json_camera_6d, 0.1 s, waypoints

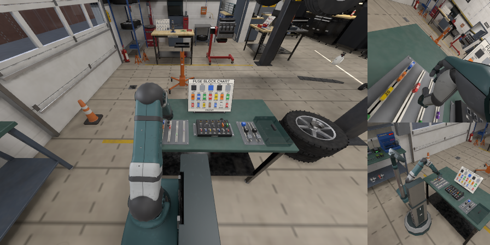R -118 -1 1003, 0 69 73, 2 -73 69, 22, tips 17 21 106, 17 73 108, 7 44 74. Base. Head -90 47. Camera 817, 0 -69 -73
{"arm": {"position": [-0.118, -0.001, 1.003], "rotation": [-1.000, -0.016, 0.019, 0.025, -0.726, 0.687], "gripper": 0.022, "thumb": [0.017, 0.021, 0.106], "index": [0.017, 0.073, 0.108], "middle": [0.007, 0.044, 0.074]}, "base": [0.000, 0.000, 0.000], "head": [-1.570, 0.814]}

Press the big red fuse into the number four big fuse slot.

{"arm": {"position": [-0.117, -0.001, 1.003], "rotation": [-1.000, -0.020, 0.017, 0.026, -0.727, 0.686], "gripper": 0.022, "thumb": [0.017, 0.021, 0.107], "index": [0.016, 0.072, 0.107], "middle": [0.007, 0.043, 0.073]}, "base": [0.006, 0.000, 0.001], "head": [-1.560, 0.811]}
